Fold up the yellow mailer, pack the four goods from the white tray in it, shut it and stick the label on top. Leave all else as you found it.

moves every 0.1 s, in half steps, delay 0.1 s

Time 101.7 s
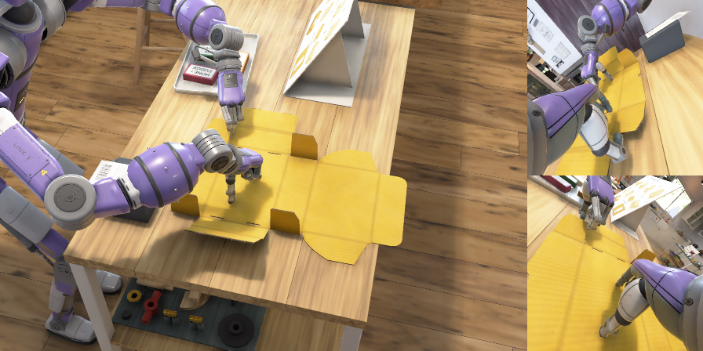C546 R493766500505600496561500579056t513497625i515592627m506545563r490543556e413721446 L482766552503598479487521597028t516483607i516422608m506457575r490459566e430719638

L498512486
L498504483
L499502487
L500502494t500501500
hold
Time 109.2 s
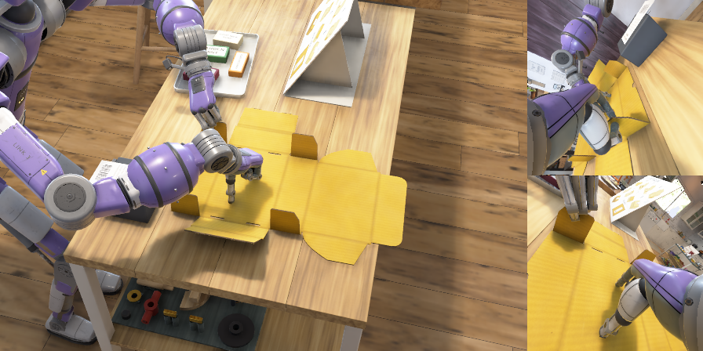C546 R493766500505600497561499579056t513497625i515591627m506545563r490543556e412720447 L474756539540591485506514599000t517463606i519449609m507457564r490458557e431717638

L519494497500500508500m500499499r500499499
L526490493499500511500
L533490492501500516500
L542490489502502517500
L547492489501502518500
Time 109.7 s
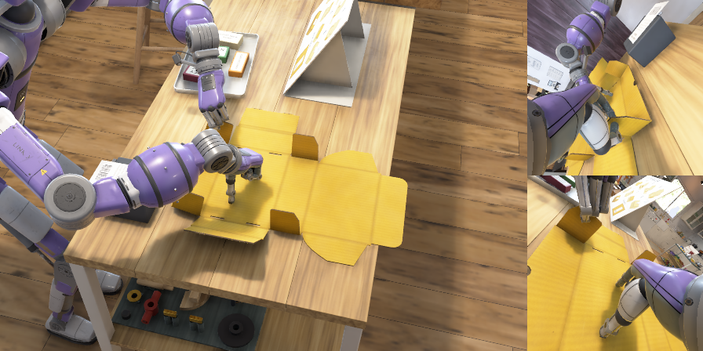C546 R493766500505600496562500579056t512497625i514591627m506545563r490543556e412720447 L479754538530594485506514599000t517463606i519449609m507456563r490457556e434717635

L549496488501502518500
L549502488498504518500
L550510487492506518500
L547518487489508518500t504482489i505519483m500499500
L543524488488510516500
